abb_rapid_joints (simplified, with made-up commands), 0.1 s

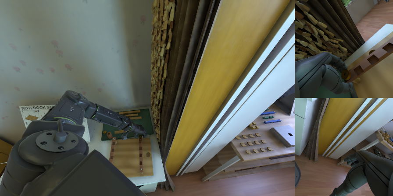R joints -25 38 -33 86 -10 -16 42, 223 -260 734, -9 -3 -100, 95 29 -10, 81, tips 13 -10 103, 18 89 104, 3 90 105, -11 90 102, -24 88 86. L joints 47 60 -105 81 -21 7 80, 404 314 838, 0 0 -100, -69 73 0, 33, tips 12 -17 104, 19 -62 105, 5 -62 106, -8 -34 55, -18 -33 50. Torso joints 923. Base. Head 35 45. Camera 118 48 1596, 58 41 -70, 58 -81 0
T_ROB_R: MoveAbsJ [-24.6,38.2,-33.2,85.6,-9.8,-16.4,42.2], v10, fine, tool0;
T_ROB_R: g_MoveTo 80.6;
T_ROB_R: Set_thumb [12.5,-10.4,103.3];
T_ROB_R: Set_index [17.7,89.0,104.3];
T_ROB_R: Set_middle [3.3,89.6,105.3];
T_ROB_R: Set_ring [-10.5,89.9,102.2];
T_ROB_R: Set_little [-23.6,87.9,85.7];
T_ROB_L: MoveAbsJ [47.1,60.1,-105.2,80.5,-21.1,7.4,80.1], v10, fine, tool0;
T_ROB_L: g_MoveTo 32.9;
T_ROB_L: Set_thumb [12.4,-16.7,104.4];
T_ROB_L: Set_index [19.4,-62.3,105.5];
T_ROB_L: Set_middle [5.0,-62.1,105.7];
T_ROB_L: Set_ring [-8.1,-34.3,55.1];
T_ROB_L: Set_little [-18.2,-32.7,49.9];
Set_torso [922.9];
Set_base [0.0,0.0,0.0];
Set_head [35.5,44.6];

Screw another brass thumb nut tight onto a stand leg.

T_ROB_L: MoveAbsJ [47.5,59.9,-105.7,80.6,-21.3,7.6,80.2], v20, fine, tool0;
T_ROB_L: g_MoveTo 29.1;
T_ROB_L: Set_thumb [12.4,-19.7,104.4];
T_ROB_L: Set_index [20.4,-59.3,105.5];
T_ROB_L: Set_middle [5.0,-58.1,105.7];
T_ROB_L: Set_ring [-8.9,-34.6,55.2];
T_ROB_L: Set_little [-18.0,-32.7,49.2];
Set_head [35.3,44.6];
